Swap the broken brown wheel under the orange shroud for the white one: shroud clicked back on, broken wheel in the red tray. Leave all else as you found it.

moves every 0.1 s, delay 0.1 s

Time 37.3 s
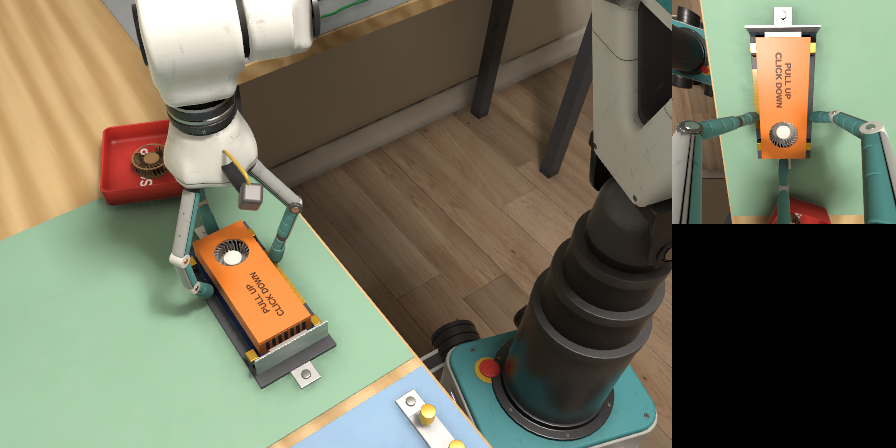C550 R470651364500600499400500494080t500453699i541523699m460523699e470591455

R501481499
R502478499
R501482499
R501489500
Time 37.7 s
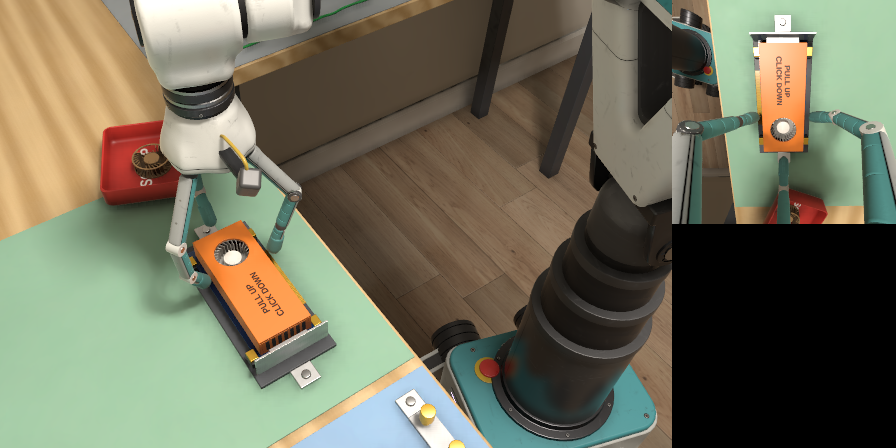C550 R470646364500600499400500494080t500453699i541523699m460523699e470588455

R501495500m500501500
hold
hold
hold
R506499492t500506500i495497500m505497500
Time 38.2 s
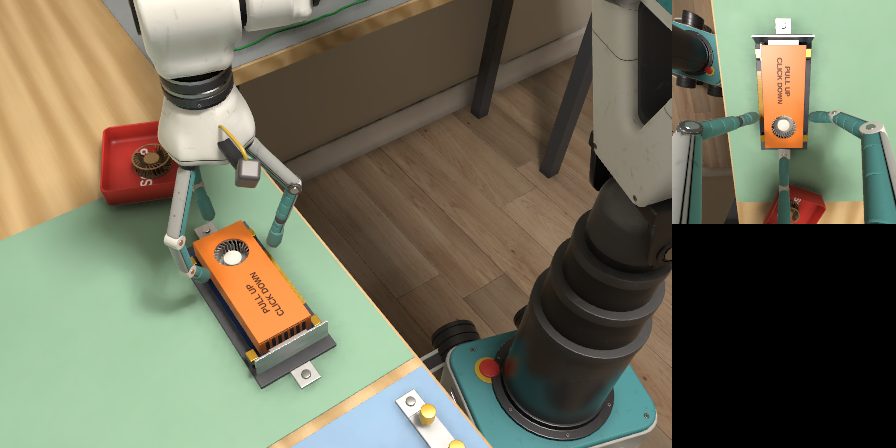C550 R470644364500600499400500494080t500453699i541523699m460523699e469587455

R510498486t500511500i490495500m510494500
R514498480t500512500i490494500m510494500
R515498478t500511500i490494500m510494500
R516499478t500511500i490494500m510494500
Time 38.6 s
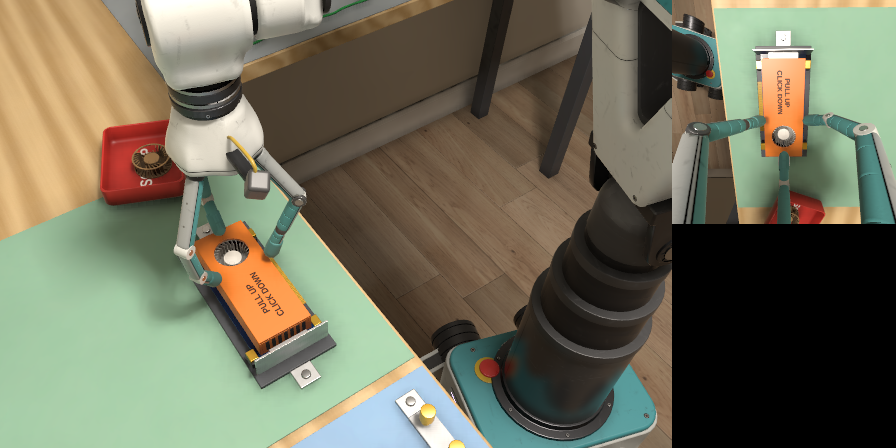C550 R473644360500600499400500494058t500465699i531518699m469518699e468587451

R515499480t500511500i490494500m510494500
R511499486t500510500i490494500m509495500
Rt500505499i492496498m507496498
Rt500500501i499500500m500500501
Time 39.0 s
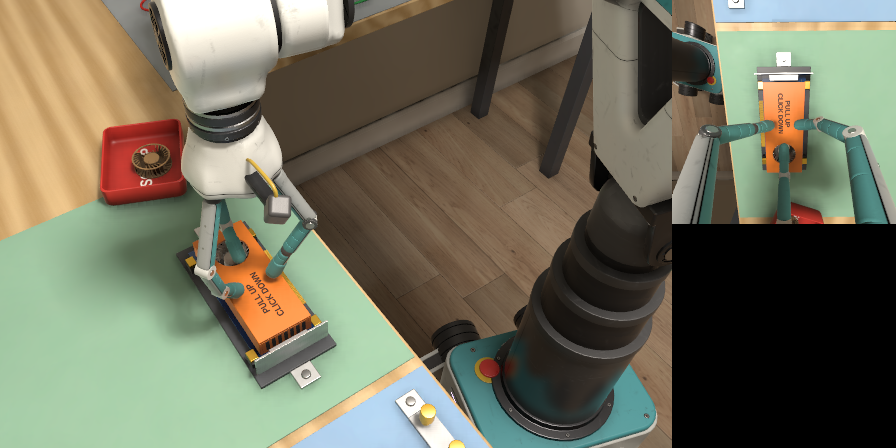C550 R477644354500600499400500495030t500479699i519511699m481511699e467588444

R501499499t500501500i498499500m502499500
Rt500512497i486492496m514492496
Rt500502500i500500501m501499500
R501502499t500506499i494496498m507496498
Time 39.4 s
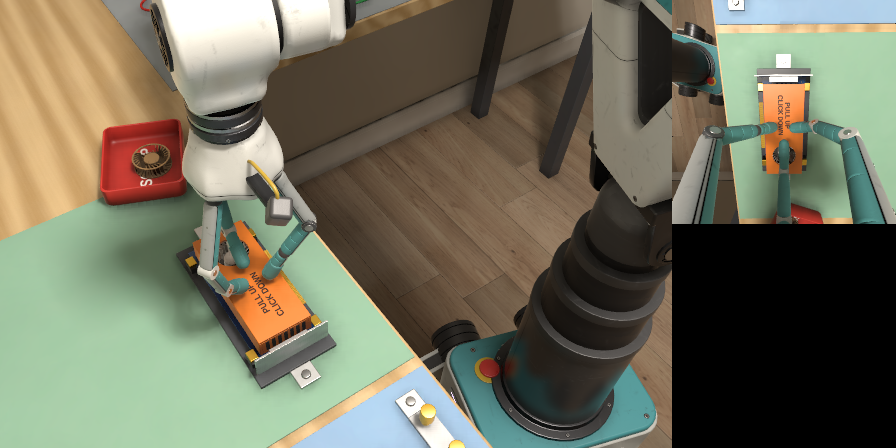C550 R477644353500600499400500494012t500486697i510506697m490506697e466588443

R501507499t500494502i508504503m493504503
R501512500
R501515500
R502514500m497502501
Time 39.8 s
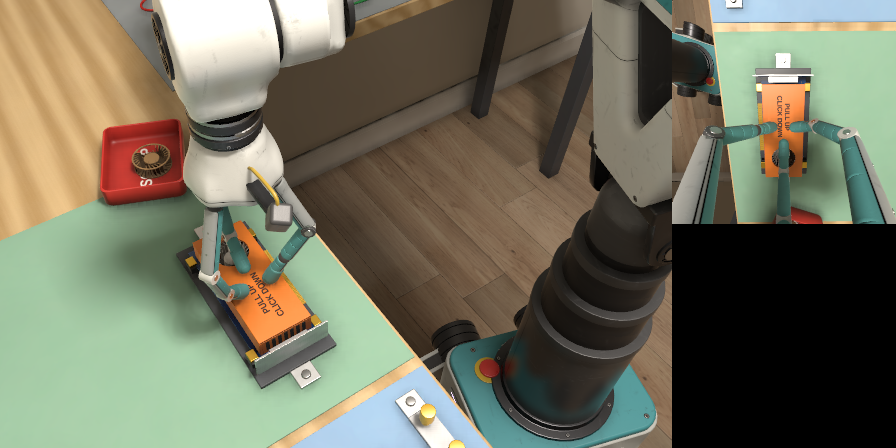C550 R477646353500600499400500494020t500482699i514508699m486507698e467589444

Rt500498501i503503501m496503502
R501505500i504503502m495503502
R501491500t500497502
R501484500501500500500t500496502i505503502m494503503
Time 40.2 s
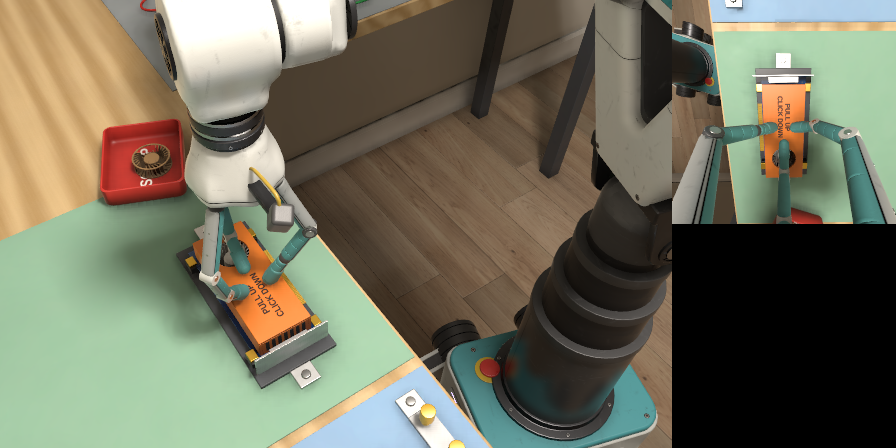C550 R477646353500600499400500494020t500483698i514508698m486508698e467589444

R501484500
Rt500501500i500500499m501500500
R502495499i498499499m502499499
hold
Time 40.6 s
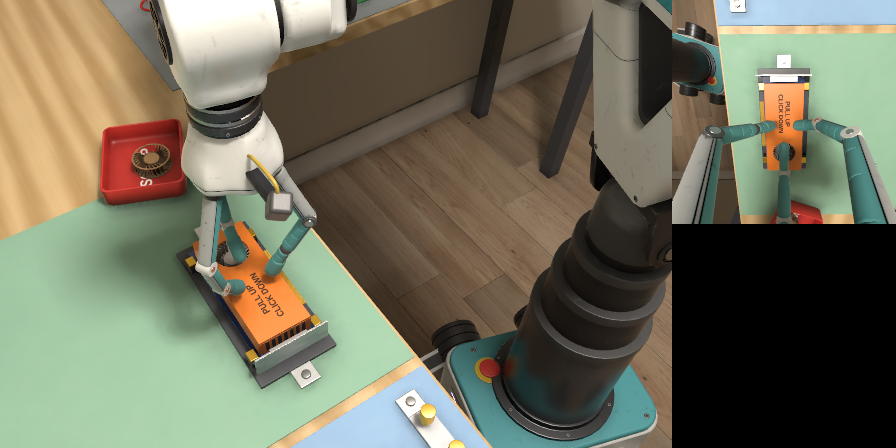C550 R477642353500600499400500494029t500480700i518511700m482511700e466587443

hold
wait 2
R498490497497500504500t500495500i504502501m496502500
R495480494494500507500t500489500i509505501m491505500
R490471490490500512500t500485500i513508500m487508500
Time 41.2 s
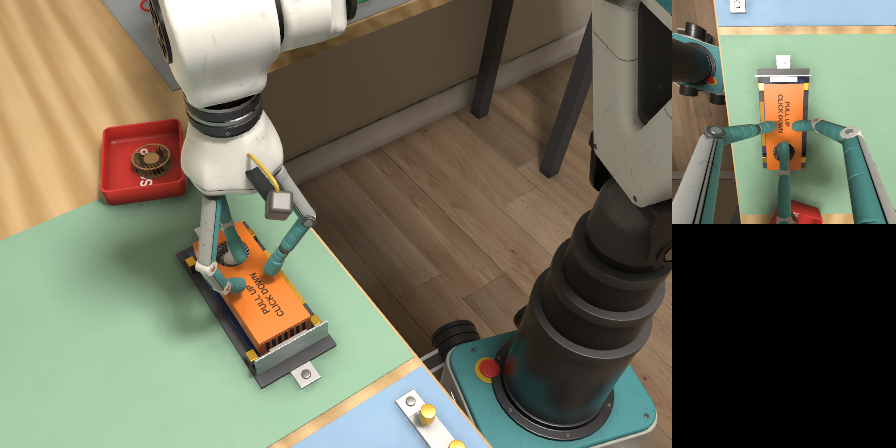C550 R477642353500600499400499494028t500480700i518510699m482510700e466587443

R488468488488500514500t500483500i515509500m485509500
R486468486486500516500t500483500i515509500m485509500e503490514
R486468486486500517500t500483500i516509500m485509500
R486469486485500517500t500483500i516509500m485509500
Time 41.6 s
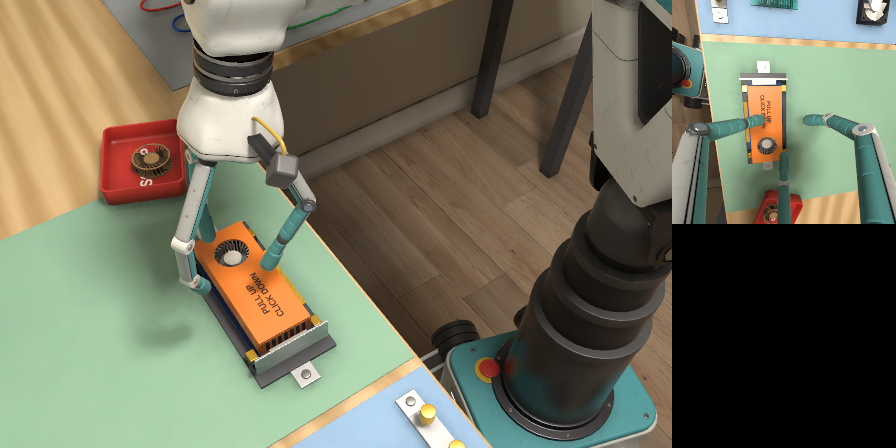C550 R471632349485598486401484495069t500459700i535520700m465521700e466583446

R487470486486500517500t500483499i515509499m485509499
R487471487486500516500t500483499i515508499m485508499
R488474488488500515500t500483500i515508500m484508500
R491479490490500512500t500483500i515509500m484509500
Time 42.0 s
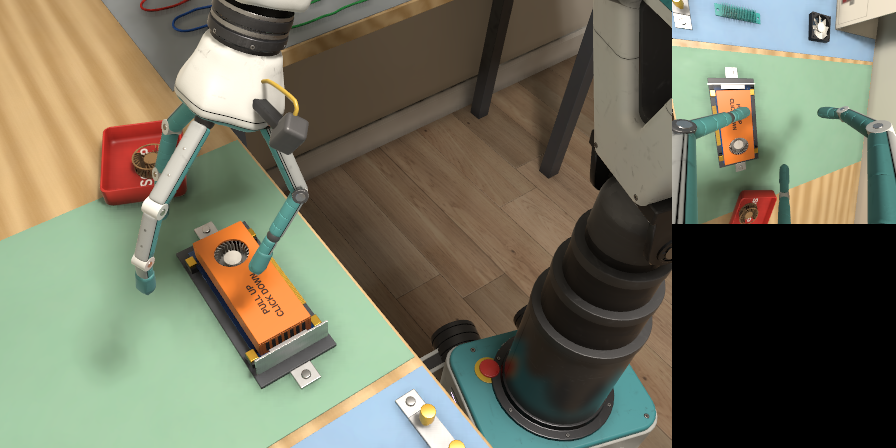C550 R465622343467590471406465500114t500436699i554532699m446532699e467582449

R493484492493500509500t500484500i515509500m485509500
Rt500484500i515509500m485509500
Rt500485500i514508500m486508500
R501498499t500490500
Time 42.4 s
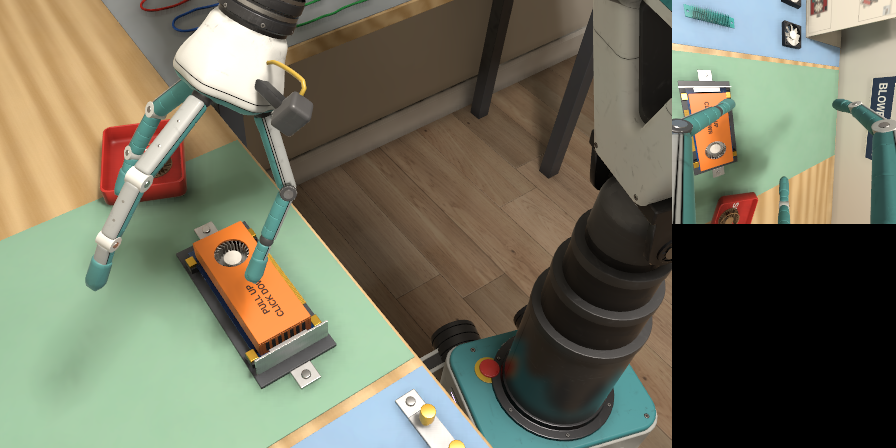C550 R461615340457582463411455504160t500413700i575543700m425543700e468582450

hold
hold
hold
hold
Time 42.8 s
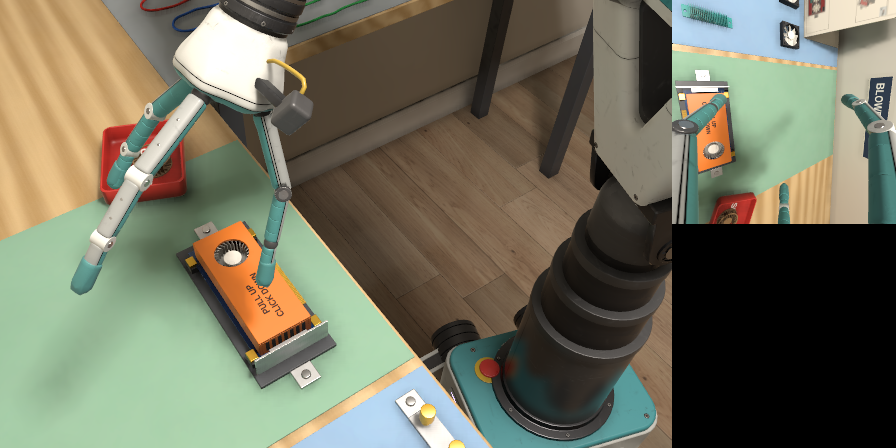C550 R461615340456582463411454504175t500403700i583548700m416548699e468582451

hold
hold
hold
hold
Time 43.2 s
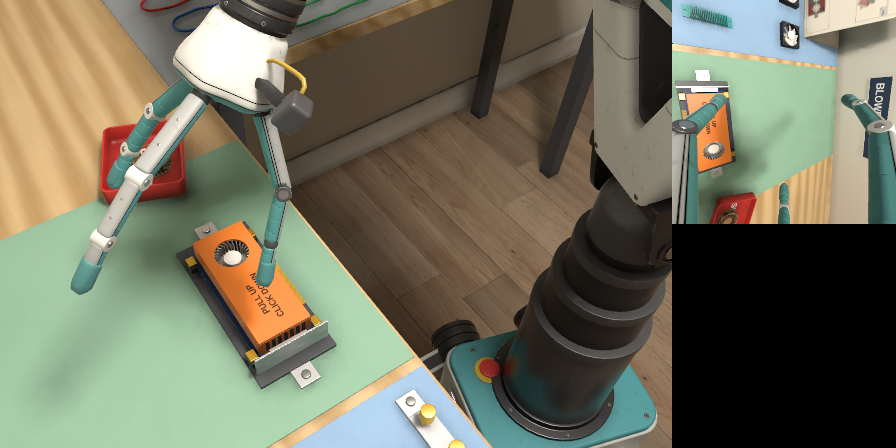C550 R461615340456582463411454504175t500403700i583548700m416548699e468582451

done
